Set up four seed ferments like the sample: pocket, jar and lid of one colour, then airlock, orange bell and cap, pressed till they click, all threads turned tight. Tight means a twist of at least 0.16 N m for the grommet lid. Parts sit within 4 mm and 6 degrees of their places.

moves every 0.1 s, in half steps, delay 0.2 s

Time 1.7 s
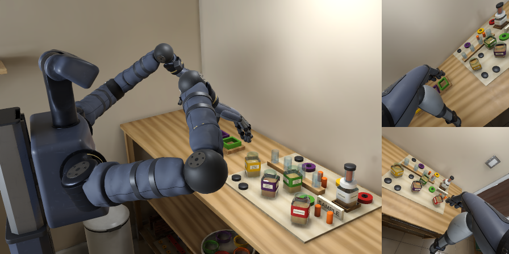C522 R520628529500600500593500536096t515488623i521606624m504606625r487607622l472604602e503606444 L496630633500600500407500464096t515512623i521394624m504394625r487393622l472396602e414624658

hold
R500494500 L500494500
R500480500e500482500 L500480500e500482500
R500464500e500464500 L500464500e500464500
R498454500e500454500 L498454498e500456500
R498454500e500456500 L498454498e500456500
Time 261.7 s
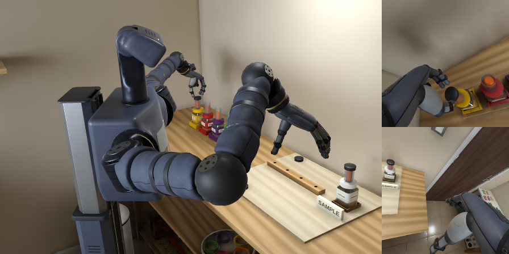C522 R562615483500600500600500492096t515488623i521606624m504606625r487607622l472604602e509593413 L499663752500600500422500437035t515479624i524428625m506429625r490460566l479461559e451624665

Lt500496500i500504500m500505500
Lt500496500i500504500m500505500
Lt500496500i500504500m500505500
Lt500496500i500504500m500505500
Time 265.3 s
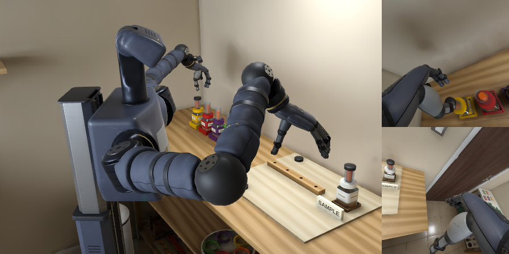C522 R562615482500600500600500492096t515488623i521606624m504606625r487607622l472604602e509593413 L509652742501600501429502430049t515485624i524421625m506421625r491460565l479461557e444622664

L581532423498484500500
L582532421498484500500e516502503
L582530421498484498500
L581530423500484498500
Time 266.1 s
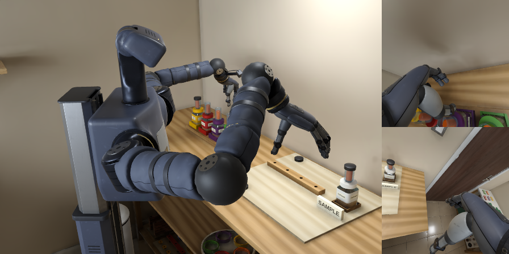C522 R562615483500600500600500492096t515488623i521606624m504606625r487607622l472604602e509593413 L544664708501600501447501415051t515487624i524420625m506420625r491460566l478461560e455619666

L579532423500484500500
L579532423498484500500
L581530423498484498500
L581532423500484498500
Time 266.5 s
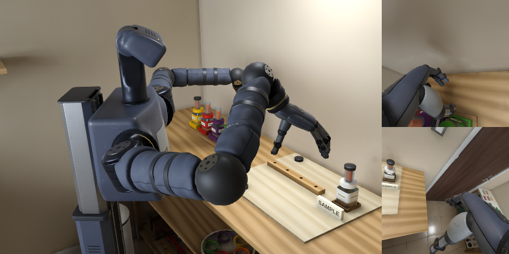C522 R562615483500600500600500492096t515488623i521606624m504606625r487607622l472604602e509593413 L562671691500600501458501409051t515487624i524420625m506420625r491460566l478461560e472616667

L579532423500484500500
L579532423500484500500e609494470
L579530423500484500500e610494460
L579530423500484500500e607500452
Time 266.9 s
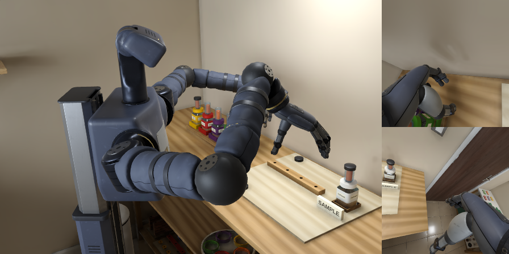C522 R562615483500600500600500492096t515488623i521606624m504606625r487607622l472604602e509593413 L579678675501600501469501405051t515487624i524420625m506420625r491460566l478461560e495615662

L579534425500484500500e606510440
L577538427500484500500e597516433
L566552436500486500500e587524430
L553564449500486498500
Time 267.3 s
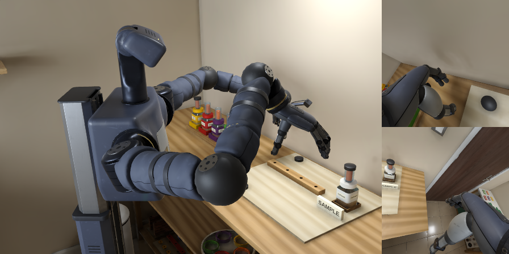C522 R562615483500600500600500492096t515488623i521606624m504606625r487607622l472604602e509593413 L596685658500600501481501402051t515487624i524420625m506420625r491460566l478461560e517617649

L531564471500490498500
L511552489500494500500
L500530500
hold
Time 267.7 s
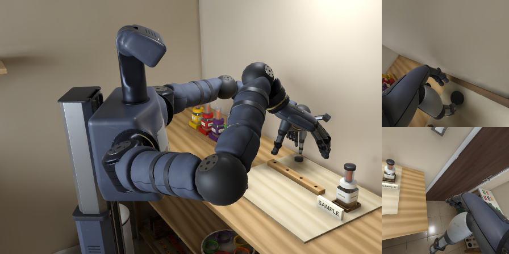C522 R562615482500600500600500492096t515488623i521606624m504606625r487607622l472604602e509593413 L606698649500600501490501401051t515487624i524420625m506420625r491460566l478461560e528624638

hold
hold
L498508500t500495500i500505500m500505500
L496518500
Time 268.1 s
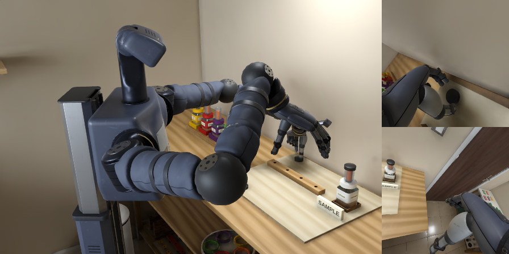C522 R562615483500600500600500492096t515488623i521606624m504606625r487607622l472604602e509593413 L606701649500600501491501400051t515487624i524420625m506420625r491460566l478461560e528625637

L496524500t500495500i500505500m500505500
L498524500t500496500i500504500m500505500
L500518500t500496500i500504500m500505500
L500510498i500504500m500505500
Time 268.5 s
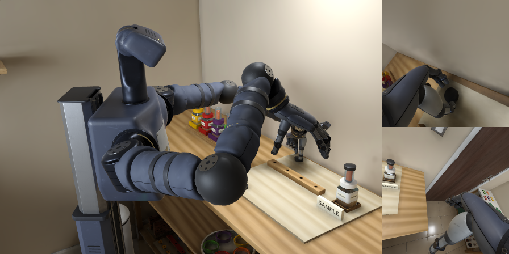C522 R562615483500600500600500492096t515488623i521606624m504606625r487607622l472604602e509593413 L605705649500600501491501400041t515482624i524426625m506426625r491460566l478461560e529627637

L500504498t500496500i500504500m500505500
Lt500501500i500504500m501500500
Li500504500m500499500
Lt500493499i500501500m500504499
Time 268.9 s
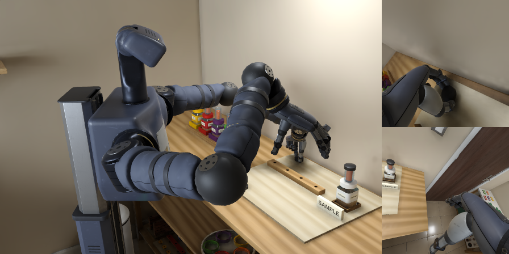C522 R562615483500600500600500492096t515488623i521606624m504606625r487607622l472604602e509593413 L605706649500600501491501400034t515479624i524430625m506431626r491460566l478461560e529628636

Lt501480496i499506498m499509497r499499498l501500498
Lt502477495i499508498m500511497r500500497
L500496500r500500497l501500497
L498478500t502478494i499510497m500512496r500500497
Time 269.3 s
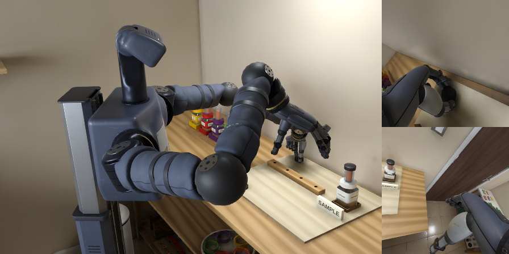C522 R562615483500600500600500492096t515488623i521606624m504606625r487607622l472604602e509593413 L605707649500600501491501400031t515478624i524431625m506431625r490460565l479461559e529628636

L496454502i498511497m499513495r500500497l501500498
L487428507500498498500r500500497l500500498e481460528
L477408514t502477493r500500497l500500498e472448538
L458402522500496500500t502476493l500500498
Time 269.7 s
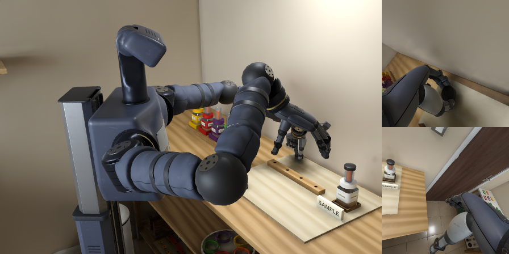C522 R562615483500600500600500492096t515488623i521606624m504606625r487607622l472604602e509593413 L605700649501600501491501400031t516477624i524432625m506431625r490460561l479461556e527623640

L441410533498496502500t502473492i499513497m500514495r500499497l500499498
L426424541t502471491i498514496m500516494l500499498
L415436546500498502500i498514496
L407450550500496500500r499499499l500499499
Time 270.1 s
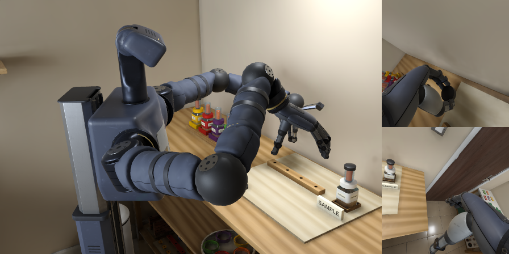C522 R562615483500600500600500492096t515488623i521606624m504606625r487607622l472604602e509593413 L595680654501600501493501400030t516477624i524432625m506432625r491460558l479460553e514614652

L403460551500496500500m499515494l500499499
L402466555500496502500
L404468559r500498499l500499499
L406468564500498502500
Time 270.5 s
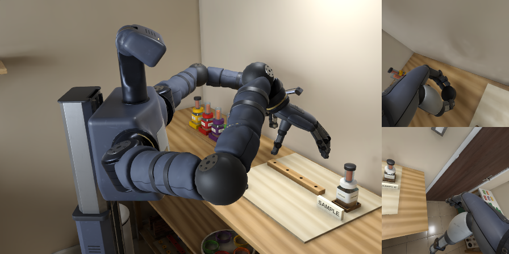C522 R562615483500600500600500492096t515488623i521606624m504606625r487607622l472604602e509593413 L574670665501600501496501400030t516477624i524432625m506432625r490459556l478459551e492613662

L410468566500496500500
L413468568
L415470572500496502500e413522502
L419470577e422524499
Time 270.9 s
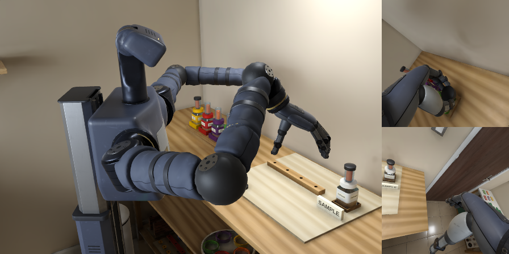C522 R562615483500600500600500492096t515488623i521606624m504606625r487607622l472604602e509593413 L554663679501600501498501400030t516477624i523432625m505432625r490457556l478458551e471616667

L422470581500498500500e428522495
L426468586500496500500e440520492
L428468586
L432470588500496500500
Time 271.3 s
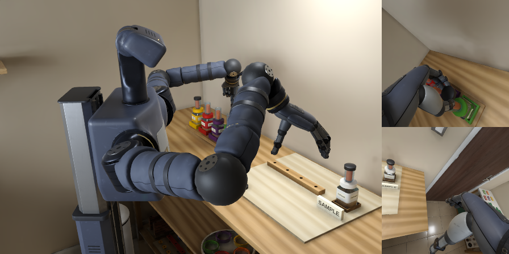C522 R562615483500600500600500492096t515488623i521606624m504606625r487607622l472604602e510593413 L537656697501600500500500400030t516477624i523432625m505432625r490457556l478458551e455621666

L431474590t501471490
L431482590502498500500
L436496588502496500500
L445528577
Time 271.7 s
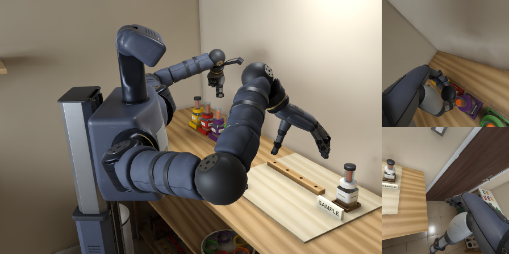C522 R562615483500600500600500492096t515488623i521606624m504606625r487607622l472604602e509593413 L522650716501600500502500400030t515477624i524432625m505432625r490457556l478458551e448623665

L458558558e482514494
L477564532502498500500
L493550509
L500528500
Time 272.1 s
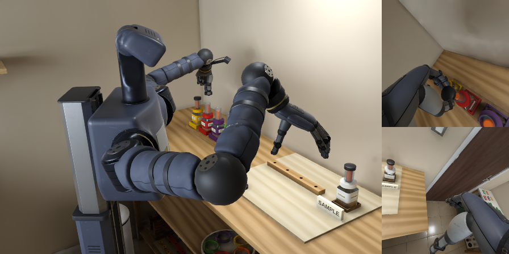C522 R562615483500600500600500492096t515488623i521606624m504606625r487607622l472604602e509593413 L511658731500600500504500400030t515477624i524432625m505432625r490457556l478458551e444625663

L500512498
hold
hold
hold
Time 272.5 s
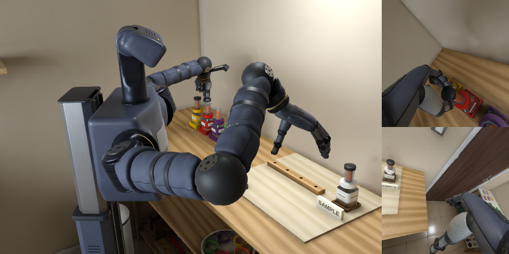C522 R562615483500600500600500492096t515488623i521606624m504606625r487607622l472604602e509593413 L511663731500600501504501400030t515477624i524432625m505432625r490457556l478458551e443625663

L500504496
L503508494
L501512494
L500514498
L500510500
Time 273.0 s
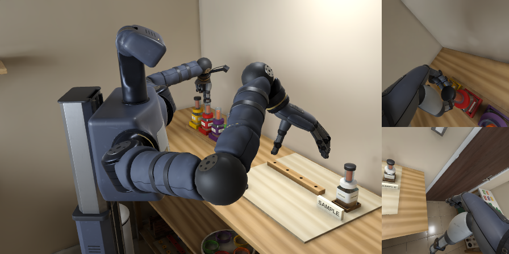C522 R562615483500600500600500492096t515488623i521606624m504606625r487607622l472604602e509593413 L511664731501600501504501400030t515477624i524432625m505432625r490457556l478458551e443625663

L500504500
hold
hold
Lt501478494i499511497m500512496
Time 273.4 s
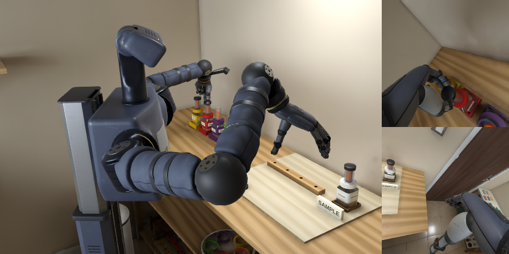C522 R562615483500600500600500492096t515488623i521606624m504606625r487607622l472604602e509593413 L511666731500600501504501400030t515477624i524432625m505432625r490457556l478458551e443625663

L500500500500502500500t500492499i500504499m500504499
Lt500501500i500499500m500499500
L500498500t500502500i500498500m500498500
Lt500502500i500496500m500497500
L500496500t500503500i500496500m500496500
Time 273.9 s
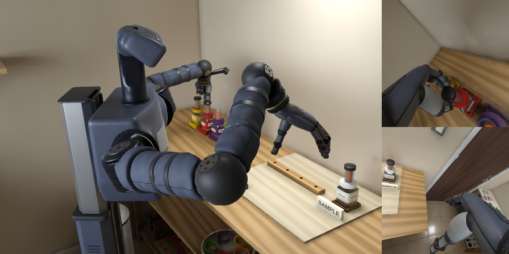C522 R562615483500600500600500492096t515488623i521606624m504606625r487607622l472604602e509593413 L511666731500600501504501400034t515479624i524431625m505430626r490457556l478458551e443625663

L500492500t500504500i500495500m500494500r500502504l500502504
L500490500i500496500m501496500r500501504l500501503
L500488498500498500500t500501500r500502507l501502506
L498486498r500501504l500500503
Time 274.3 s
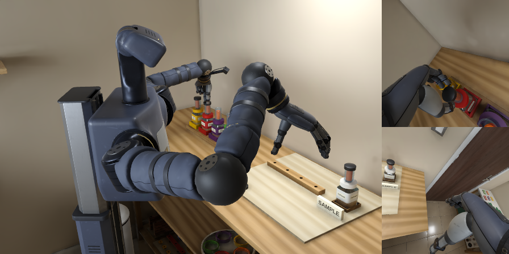C522 R562615483500600500600500492096t515488623i521606624m504606625r487607622l472604602e509593413 L511665731501600501503501400043t515483624i524426625m505425626r490458558l478459553e443625663

L498490498r500500503l500500503
Lr500500502l500500502
Lr500500502
Lr500500502
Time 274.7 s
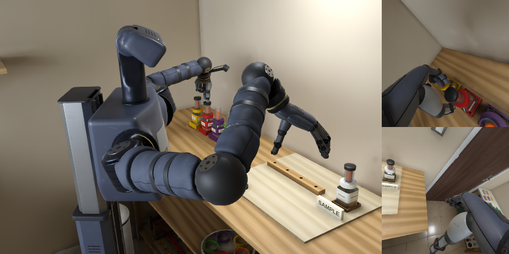C522 R562615483500600500600500492096t515488623i521606624m504606625r487607622l472604602e509593413 L511663730500600501504501400044t515483624i524424625m506424626r490459564l478460558e443625663

Lt500495500i500504500m500505500r500501502l501501502
Li500505500m500506500
Lt500495500m500506500
Lt500496500i500504500m500506500
Lt500496500i500504500m500506500
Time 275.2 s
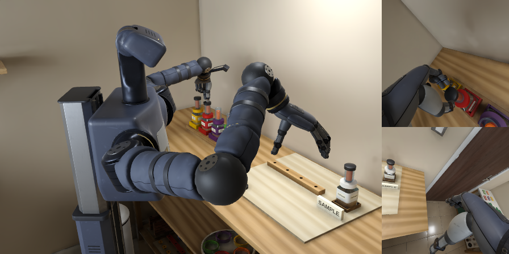C522 R562615483500600500600500492096t515488623i521606624m504606625r487607622l472604602e509593413 L511663730500600501504501400035t515479624i524428625m506429626r490460566l479461560e443625663

Lt500496500i500504500m500506500
Lt500495500i500504500m500506500
Lt500495500i500504500m500506500
Lt500495500i500504500m500506500
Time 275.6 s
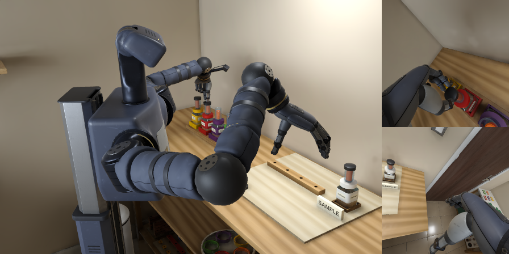C522 R562615483500600500600500492096t515488623i521606624m504606625r487607622l472604602e509593413 L511663730500600501504501400024t515474625i524433625m506437626r490460566l479461560e443625663

Lt500495500i500504500m500505499
Lt500495500i500505500
Lt500495500i500505500m500501500
Lt500495500i500505500
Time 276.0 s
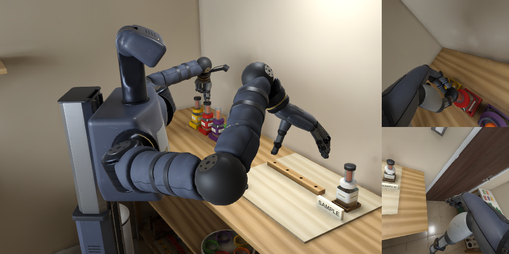C522 R562615483500600500600500492096t515488623i521606624m504606625r487607622l472604602e509593413 L511663730500600501504501400012t515467625i524438625m506443625r490460566l479461560e443625663

Lt500496499i499501500m500502500l500500499
L500500500t501488496i499505498m500506497r500499498l500500498
L500504500t500499500i500501500m500499500r500499500l500499500
L500508500m500498501l500500501
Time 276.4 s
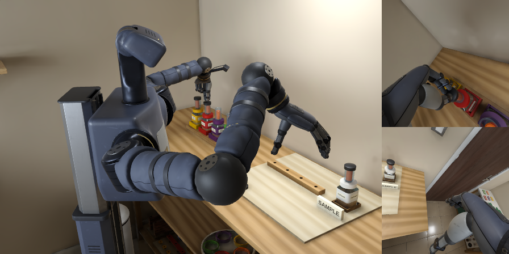C522 R562615483500600500600500492096t515488623i521606624m504606625r487607622l472604602e509593413 L511663730500600501504501400001t515460623i523443625m506446625r490460566l479461559e443625663

L500512500t499505502r500500501
L498512500
L498514500m500499500
L498520500t500502500
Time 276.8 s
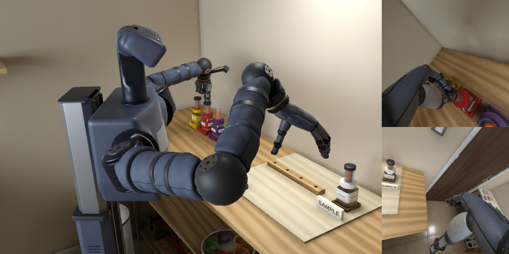C522 R562615482500600500600500492096t515488623i521606624m504606625r487607622l472604602e509593413 L511664730501600501504501400002t515461624i524443625m506444625r490459566l478461560e443625663

L498524500t500503500
L498528502t500503501i500501500
L498532502t500504501
L498536502t500499500m500501500l500500499
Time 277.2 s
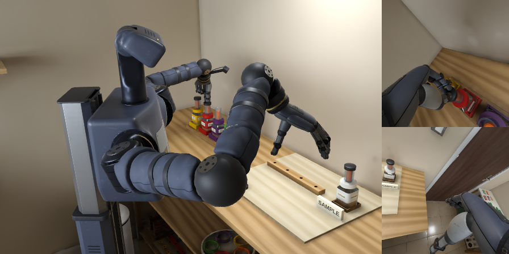C522 R561615482500600500600500492096t515488623i521606624m504606625r487607622l472604602e510593413 L511665730502600502504502400002t515461623i524443625m506444625r490459566l478461560e442625663

L503506506498500500500t501493498i499505499m500504499r500500497l501500498
Lt501488495i498507497m500507497l501500497
Lt501489496i498507497r500500497
L498504498500500502500r500500497l501500497
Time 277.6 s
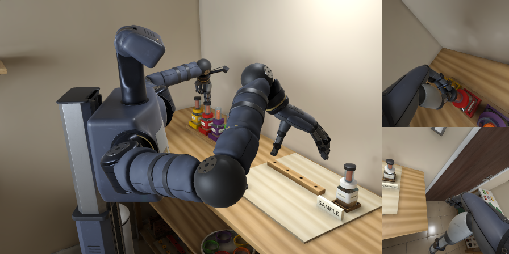C522 R562616483500600500600500492096t515488623i521606624m504606625r487607622l472604602e509593413 L512665731502600502504502400000t516456622i523447624m506447624r490459564l479461558e442625663

Lr500500497
Lr500500497l500500498
L500500502t499513502i501492501m500491502r500500502l500500502
L500478500498506500500t499521502i501481501m501482502
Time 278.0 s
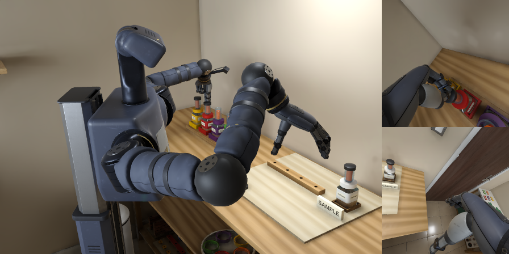C522 R562615482500600500600500492096t515488623i521606624m504606625r487607622l472604602e509593413 L512665731502600502504502400000t516455622i523447624m507448623r491460561l479461555e443625663

L501452494500516500500t500528502i502478501m501475501r500501503l500501503
L508424479500530500500t500522501i500480500m499481500r500500502l500500502
L518414457500542500500t500512500i500490500m499489500r500500502
L535434431500548502500t500505500e488506495
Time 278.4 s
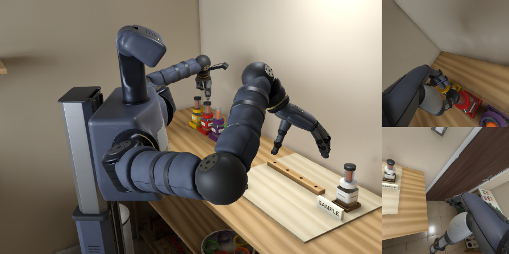C522 R562615483500600500600500492096t515488623i521606624m504606625r487607622l472604602e509593413 L512656729502600502492502400042t515482624i524424625m507424625r491460564l479462558e441624663

L549466408502552502500r499500502l500500501e488510495
L558498399502554500500e483512492
L554522397500552500500e485512493
L552536394498552502500e485514493
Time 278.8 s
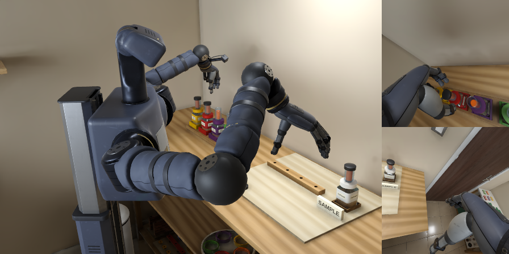C522 R562615483500600500600500492096t515488623i521606624m504606625r487607622l472604602e509593413 L522647711501600503456503410052t515487624i524420625m506420625r490460566l479461559e438625661

L550542394498554502500
L544546394500554500500
L538546391500552500500
L530546388498552500500e492508495
